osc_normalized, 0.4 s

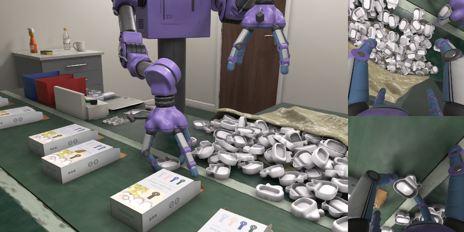R 730 -342 19, 9 1 -100, -16 99 0, 68, tips 0 -43 179, 135 0 166, 0 45 179, -133 0 168. L 738 -23 306, 0 0 -100, 0 -100 0, 195, tips 0 110 179, 110 0 179, 0 -110 179, -110 0 179. Camera 1544 -697 447, -87 40 -30, 42 91 0

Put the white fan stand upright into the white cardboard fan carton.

[0.000, 0.000, 0.000, 0.000, 0.000, 0.000, 0.24, 0.000, -0.034, 0.005, 0.024, 0.000, -0.019, 0.000, 0.038, 0.006, -0.028, 0.000, -0.017, 0.000, 0.000, 0.000, 0.000, 0.000, 0.000, -1.00, 0.000, 0.000, 0.000, 0.000, 0.000, 0.000, 0.000, 0.000, 0.000, 0.000, 0.000, 0.000]
